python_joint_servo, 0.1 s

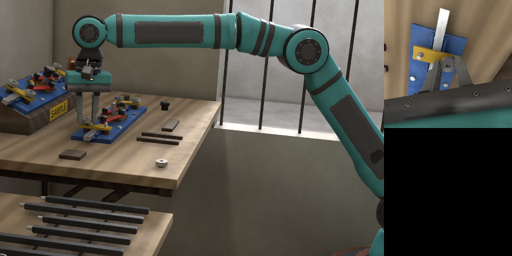R joints -23 33 59 0 87 78, 909 356 49, 0 0 -100, 82 57 0, 26. Camera 250 1839 447, 24 -94 -24, -96 -26 7
arm.servo_j([-0.396, 0.583, 1.038, 0.003, 1.513, 1.360])
arm.gripper.move(0.026)

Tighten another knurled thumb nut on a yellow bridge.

arm.servo_j([-0.397, 0.581, 1.040, 0.000, 1.512, 2.024])
arm.gripper.move(0.000)
